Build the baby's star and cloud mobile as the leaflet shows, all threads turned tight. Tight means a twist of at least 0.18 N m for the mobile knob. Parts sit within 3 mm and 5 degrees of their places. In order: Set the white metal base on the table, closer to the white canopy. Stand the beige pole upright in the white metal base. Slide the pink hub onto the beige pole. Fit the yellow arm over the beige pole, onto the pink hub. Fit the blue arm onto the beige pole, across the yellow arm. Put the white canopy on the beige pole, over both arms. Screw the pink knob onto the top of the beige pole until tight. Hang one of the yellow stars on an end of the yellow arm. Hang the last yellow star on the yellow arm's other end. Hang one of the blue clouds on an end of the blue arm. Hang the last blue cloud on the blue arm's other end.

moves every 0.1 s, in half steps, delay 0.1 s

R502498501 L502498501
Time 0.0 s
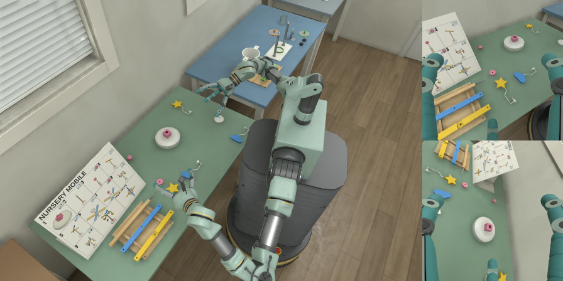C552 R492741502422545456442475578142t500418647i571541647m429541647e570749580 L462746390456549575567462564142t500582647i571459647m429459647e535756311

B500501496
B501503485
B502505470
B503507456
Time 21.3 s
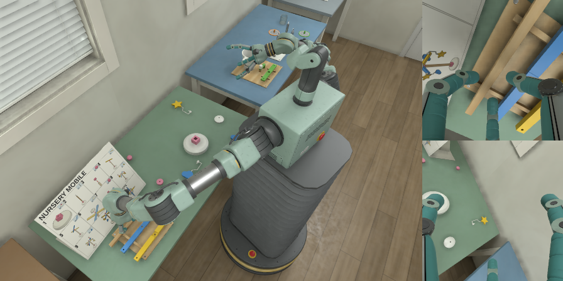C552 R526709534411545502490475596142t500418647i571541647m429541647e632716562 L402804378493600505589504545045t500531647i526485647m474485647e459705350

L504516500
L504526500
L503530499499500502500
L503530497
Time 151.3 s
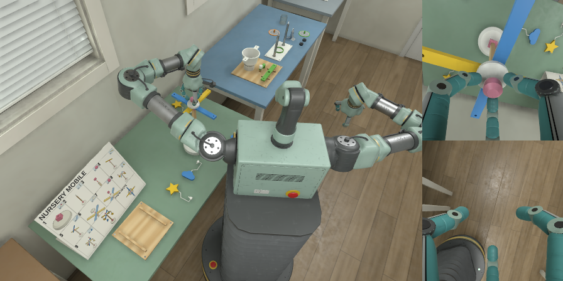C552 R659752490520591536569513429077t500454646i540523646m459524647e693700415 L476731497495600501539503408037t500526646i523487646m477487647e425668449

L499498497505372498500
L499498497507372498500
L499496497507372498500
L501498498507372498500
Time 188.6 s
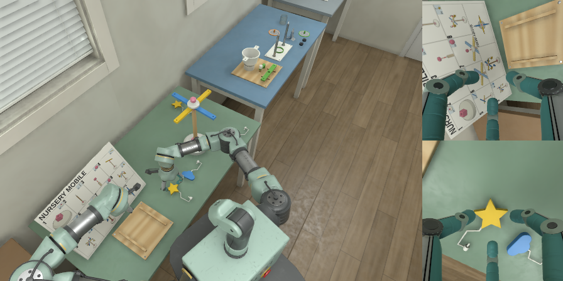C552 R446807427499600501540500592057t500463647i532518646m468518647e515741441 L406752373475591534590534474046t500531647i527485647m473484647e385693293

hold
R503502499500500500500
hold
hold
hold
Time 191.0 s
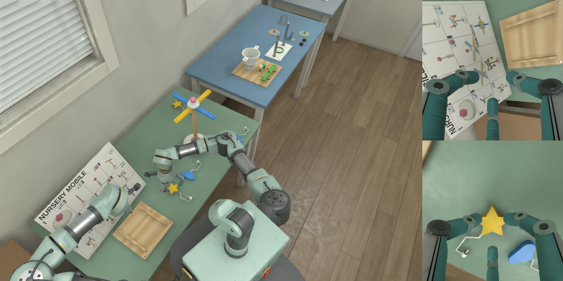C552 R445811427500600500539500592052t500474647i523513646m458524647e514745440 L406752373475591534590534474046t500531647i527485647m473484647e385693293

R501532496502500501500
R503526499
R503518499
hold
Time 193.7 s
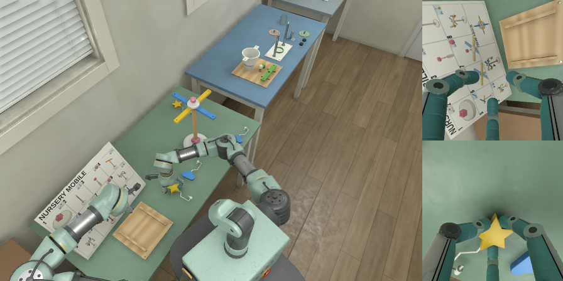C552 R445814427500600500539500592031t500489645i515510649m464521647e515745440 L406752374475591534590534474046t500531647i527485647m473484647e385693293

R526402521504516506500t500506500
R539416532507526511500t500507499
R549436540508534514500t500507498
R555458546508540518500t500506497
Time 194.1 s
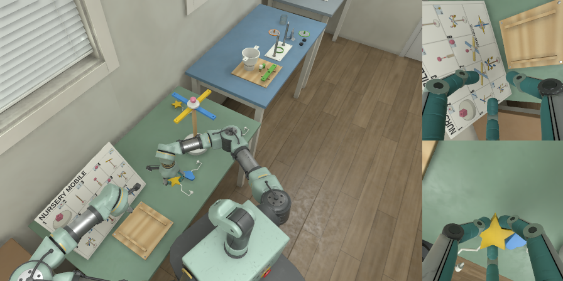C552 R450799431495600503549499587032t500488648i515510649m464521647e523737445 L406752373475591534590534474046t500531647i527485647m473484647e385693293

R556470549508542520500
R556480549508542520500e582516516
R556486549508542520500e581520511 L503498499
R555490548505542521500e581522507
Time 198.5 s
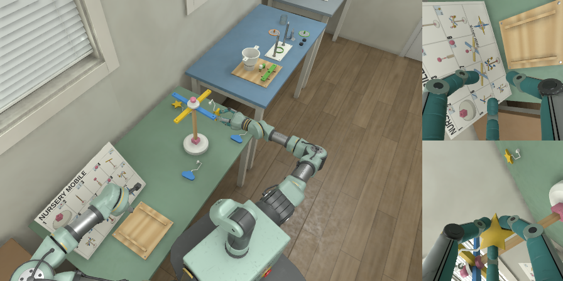C552 R507769509420514558452542423031t500489648i514510649m464521647e606748429 L406752374475591533590535474046t500531647i527485647m473484647e385693293

R494474521482504536500e480486518
R485476524482502536500
R472478530484502532500
R462482533489500524500
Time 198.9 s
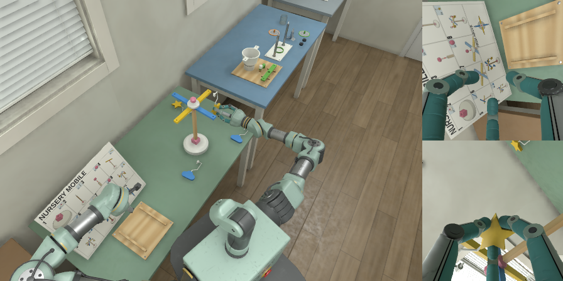C552 R506765514419503559443522421031t500489648i514510649m464521647e602747432 L406752374475591533590535474046t500531647i527485647m473484647e385693293

R456488533493500512500
R460490528
R469494520
R481496512
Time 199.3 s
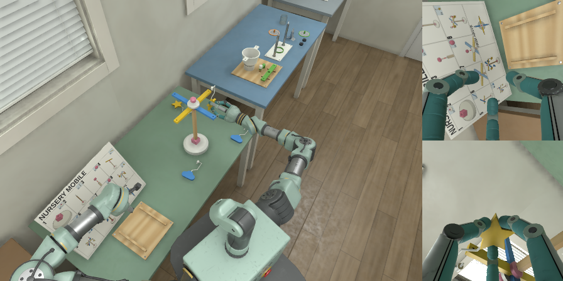C552 R499763520419499559442514420031t500489648i514510649m464521647e594748436 L406752374475591533590535474046t500531647i527485647m473484647e385693293

R490496505
hold
hold
hold
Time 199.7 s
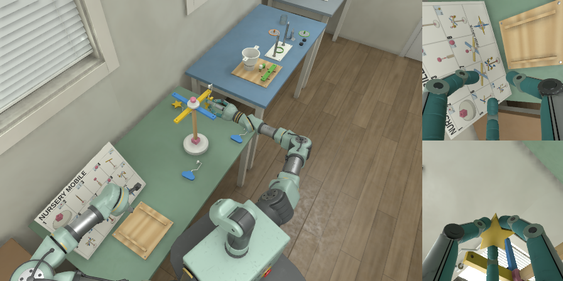C552 R497763522419499559442514420031t500489648i514510649m464521647e593748437 L406752374475591533590535474046t500531647i527485647m473484647e385693293

hold
hold
R498496493
hold
R498496493
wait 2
R500498496
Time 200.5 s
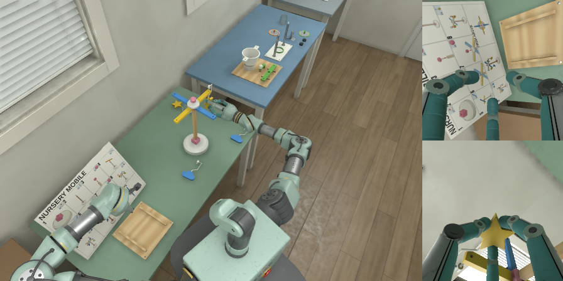C552 R497763521419499559442514420031t500489648i514510649m464521647e593749437 L406752374475591533590535474046t500531647i527485647m473484647e385693293

R500500496501498498500
R501504496501498496500
R501504496502498494500
R501508496
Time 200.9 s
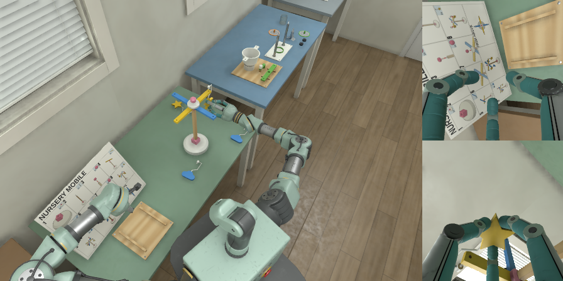C552 R497765521419500558443516420031t500489648i514510649m464521647e593748437 L406752374475591533590535474046t500531647i527485647m473484647e385693293

R500508496
R500512496501500498500
R500514496
R501512496
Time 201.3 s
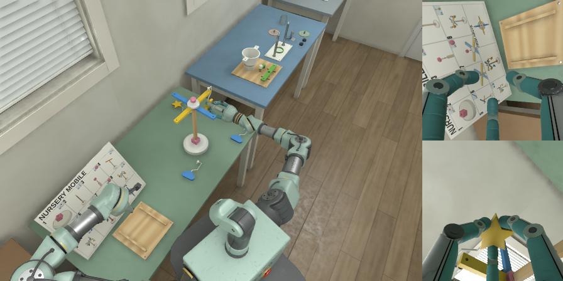C552 R497767521419501558443517420031t500489648i514510649m464521647e592748437 L406752374475591533590535474046t500531647i527485647m473484647e385693293

R501510496
hold
hold
hold
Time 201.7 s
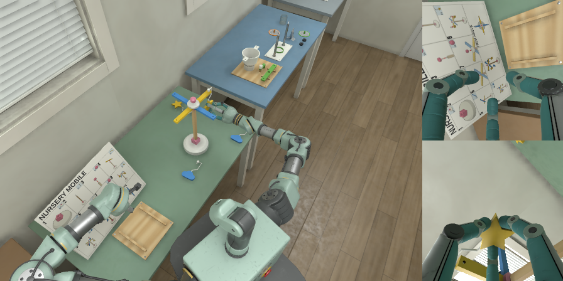C552 R497769521419501558443517420031t500489648i514510649m464521647e592749437 L406752374475591533590535474046t500531647i527485647m473484647e385693293

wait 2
Rt500500499i497497499m502499500
Rt500501500i499500500m501500500
Rt500499500i501501500m499501500
Rt500498500i502502500m497501500
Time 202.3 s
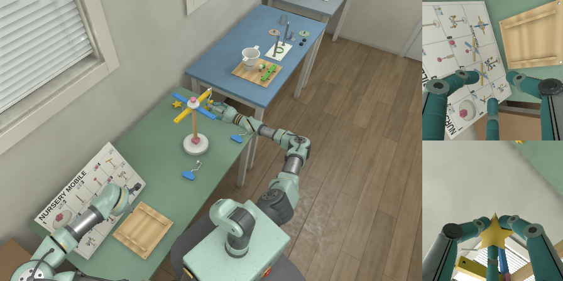C552 R497769521419501558443517420034t500487648i515511650m463522647e592749437 L406752374475591533590535474046t500531647i527485647m473484647e385693293

Rt500496499i504502499m496502500
Rt500489499i509504498m493504500
Rt500478499i516508498m487507500
Rt500474500i521510498m482510500
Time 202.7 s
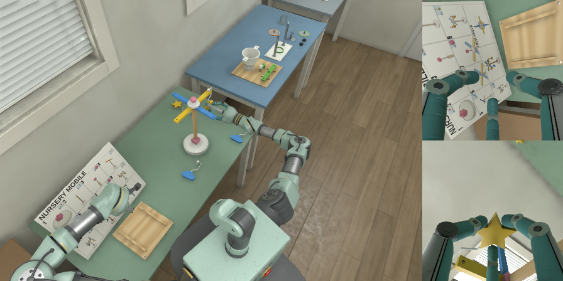C552 R497769521419501558443517420053t500476647i523515648m456526647e592749437 L406752374475591533590535474046t500531647i527485647m473484647e385693293

Rt500474500i521511499m481511500
Ri514507499m489507499
Rm497502499
Rm503498499
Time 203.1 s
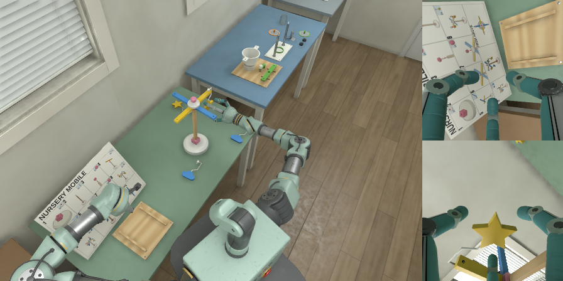C552 R497769521419501558443517420096t500450647i544525647m442534647e592749437 L406752374475591533590535474046t500531647i527485647m473484647e385693293

Rm505497500
Rm505497500
Rm505497500
Rm506497500
Rm506496500
Rm506496500
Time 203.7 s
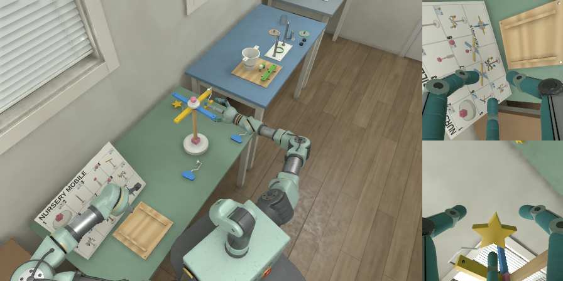C552 R497769521419501558443517420091t500450647i544525647m448530647e592749437 L406752374475591533590535474046t500531647i527485647m473484647e385693293

Rm506496500
Rm506497500
hold
hold
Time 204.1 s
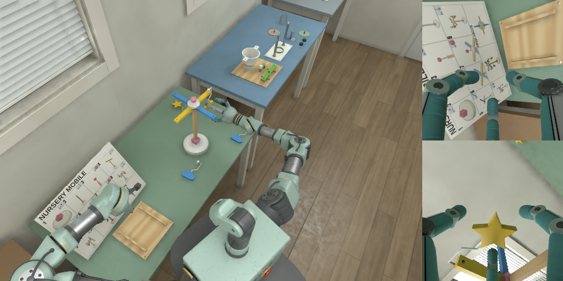C552 R497769521419501558443517420086t500450647i544525647m455526646e592749437 L406752374475591533590535474046t500531647i527485647m473484647e385693293

R503496493
R511496487
R525496479
R540494468
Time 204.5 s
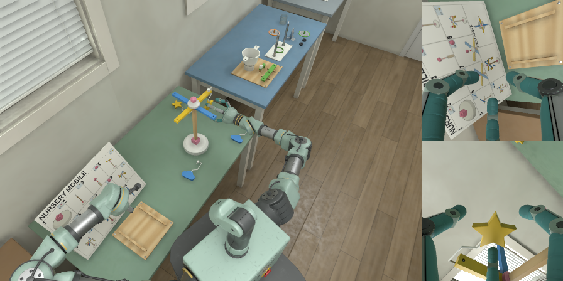C552 R500769520419501558443517420085t500450647i544525647m456525647e594749436 L406752374475591533590535474046t500531647i527485647m473484647e385693293

R547486460
R546468457
R533442463
R512412473
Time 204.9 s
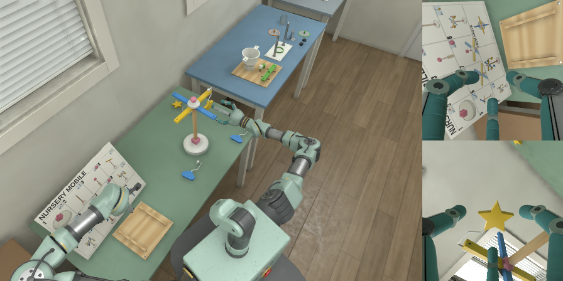C552 R507765514419501558443517420085t500450647i544525647m456525647e603744432 L406752374475591533590535474046t500531647i527485647m473484647e385693293

R496388482
R485374490
R484370496
R484370498
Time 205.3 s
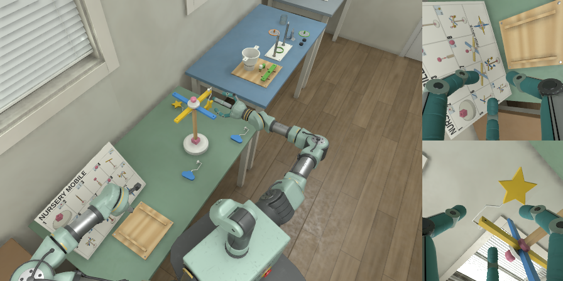C552 R505745513419501558443517420085t500450647i544525647m456525647e606738431 L406752374475591533590535474046t500531647i527485647m473484647e385693293

R490370498
R492370499
R496368499
R500368500
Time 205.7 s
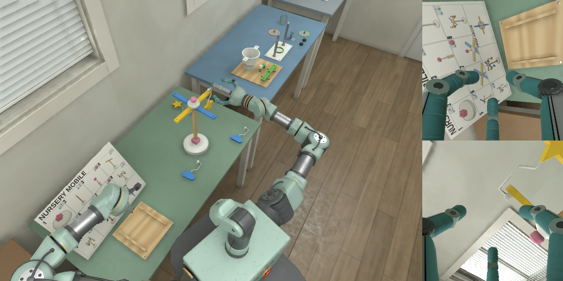C552 R504723513419502558443517420085t500450647i544525647m456525647e604735433 L406752374475591533590535474046t500531647i527485647m473484647e385693293

R504368501
R508370501
R513372500
R513374499
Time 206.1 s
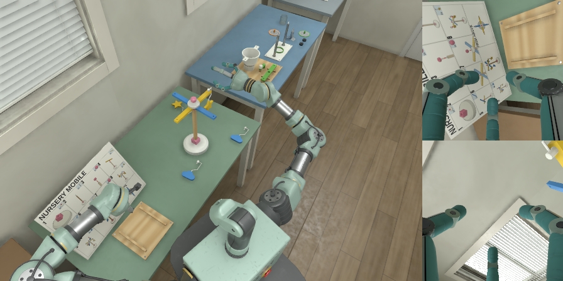C552 R505701514419502558443517420085t500450647i544525647m456525647e599731437 L406752374475591533590535474046t500531647i527485647m473484647e385693293

R511388498
R510412497
R505442498
hold
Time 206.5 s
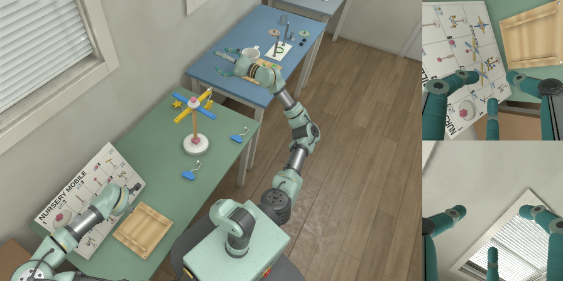C552 R507685514419502558443517420085t500450647i544525647m456525647e593727440 L406752374475591533590535474046t500531647i527485647m473484647e385693293

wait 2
R500496496
R500496496
B500499501
B498495506
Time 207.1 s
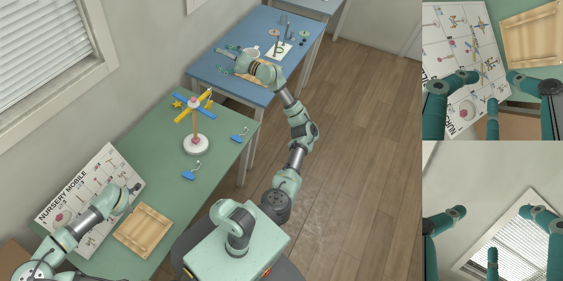C552 R507684515419501558443517420085t500450647i544525647m456525647e593726440 L406752374475591533590535474046t500531647i527485647m473484647e385693293

B496489512
B494482519
B493476525
B491471531
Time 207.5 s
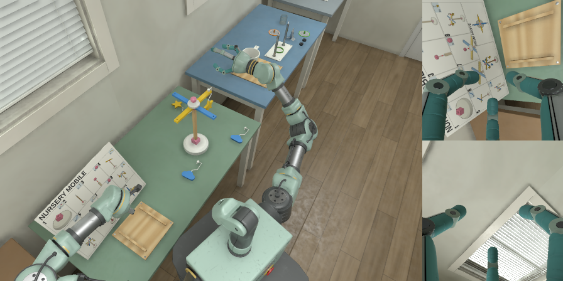C552 R503683516416502555446517417085t500450647i544525647m456525647e593726447 L409752371474591533591534478046t500531647i527485647m473484647e393693289

B490465537
B488460543
B487455548
B486451553
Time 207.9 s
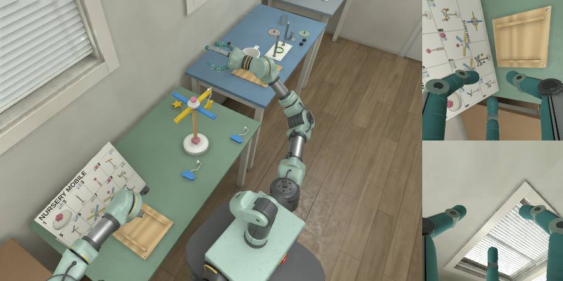C552 R495683520410502545456517412085t500450647i544525647m456525647e591726463 L417752365470591529593534489046t500531647i527485647m473484647e413693282

B485446558
B484442562
B484439565
B483436568
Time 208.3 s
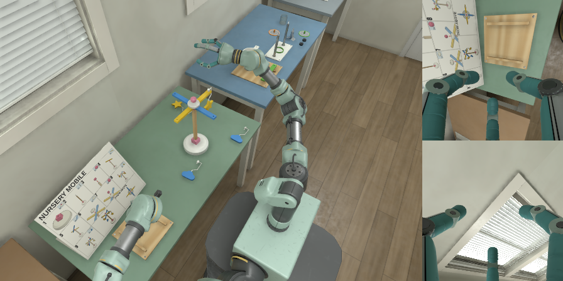C552 R479683525403501526475517405085t500450647i544525647m456525647e586726486 L434752358465591523594535507046t500531647i527485647m473484647e442693276

B482433571
B482431574
B482430575
B482429576
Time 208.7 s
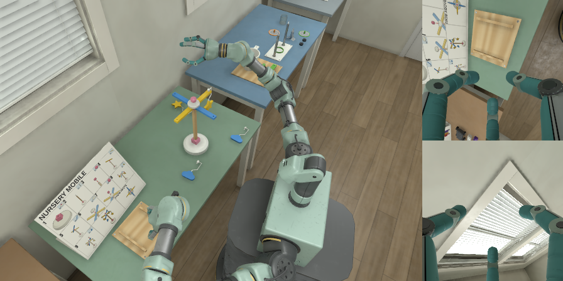C552 R461683526400501505496517402085t500450647i544525647m456525647e573726511 L453752354461591515590535527046t500531647i527485647m473484647e479693275

B481428576
B481428576
B482429575
B482431574
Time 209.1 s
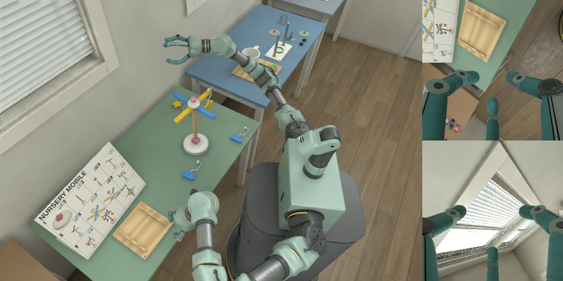C552 R445683525401501485515517403085t500450647i544525647m456525647e555726534 L471752354459591507583535544046t500531647i527485647m473484647e516693283

B482433572
B483435570
B484437567
B484440564
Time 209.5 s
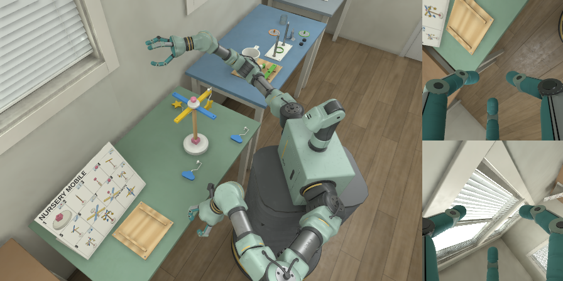C552 R428683519407501464535517408085t500450647i544525647m456525647e534726551 L489752357458591498571535561046t500531647i527485647m473484647e548693297

B484444560
B485449555
B487453550
B488458545
